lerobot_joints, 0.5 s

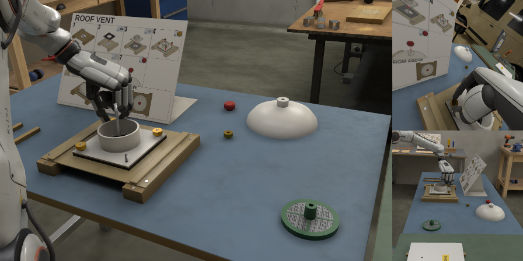R joints -39 34 79 -65 90 83, 638 288 71, 1 0 -100, 52 -86 0, 7, tips 15 46 177, 27 84 178, 9 63 98, -14 59 88, -31 58 80. Torso joints 416. Base. Camera -95 -347 526, 78 42 -47, 46 -89 -4
{"j1.pos": -38.5, "j2.pos": 34.1, "j3.pos": 78.9, "j4.pos": -64.7, "j5.pos": 90.3, "j6.pos": 83.5, "grip.pos": 5, "thumb_x.pos": 15.3, "thumb_y.pos": 45.5, "thumb_z.pos": 176.8, "index_x.pos": 27.0, "index_y.pos": 84.1, "index_z.pos": 178.4, "middle_x.pos": 9.4, "middle_y.pos": 63.3, "middle_z.pos": 98.3, "ring_x.pos": -14.3, "ring_y.pos": 58.7, "ring_z.pos": 87.9, "little_x.pos": -30.7, "little_y.pos": 57.6, "little_z.pos": 79.5, "t1.pos": 416.0, "forward.pos": 0.0, "left.pos": 0.0, "turn_left.pos": 0.0}

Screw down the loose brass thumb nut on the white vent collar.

{"j1.pos": -38.5, "j2.pos": 34.2, "j3.pos": 78.7, "j4.pos": -64.6, "j5.pos": 90.3, "j6.pos": 83.4, "grip.pos": 11, "thumb_x.pos": 20.3, "thumb_y.pos": 40.2, "thumb_z.pos": 177.0, "index_x.pos": 23.5, "index_y.pos": 89.1, "index_z.pos": 178.6, "middle_x.pos": 9.5, "middle_y.pos": 63.3, "middle_z.pos": 98.1, "ring_x.pos": -14.4, "ring_y.pos": 58.6, "ring_z.pos": 87.5, "little_x.pos": -30.8, "little_y.pos": 57.7, "little_z.pos": 78.8, "t1.pos": 416.0, "forward.pos": 0.1, "left.pos": 0.1, "turn_left.pos": 0.0}
